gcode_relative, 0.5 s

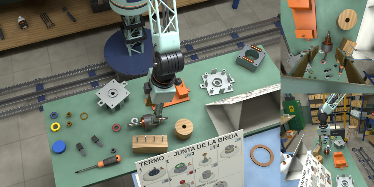R 931 -172 124, -2 -17 -99, 99 -12 0, 83. Base. Camera 1534 -377 1286, -52 14 -85, 30 95 -3

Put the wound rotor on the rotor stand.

G91 G1 X-2.2 Y-10.2 Z-58.4
